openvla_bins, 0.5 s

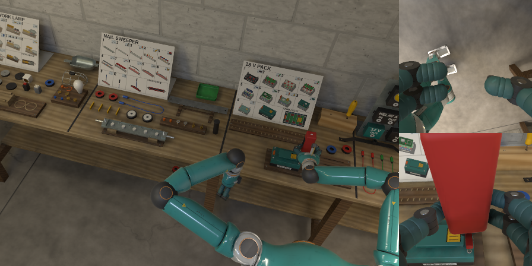R 485 65 1660, 19 -43 88, 97 21 -11, 35, tips 0 -26 145, 12 26 146, -12 27 146. L 118 243 1530, -6 64 76, 56 -61 56, 33, tips 0 26 129, 12 -24 131, -12 -24 131. Base. Camera 1485, 6 -65 -76

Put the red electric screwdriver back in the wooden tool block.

128 125 124 129 121 120 40 128 128 128 128 128 128 128 128 128 128 128 128 128 128 128 68 128 128 128 128 128 128 128 128 128 128 128 128
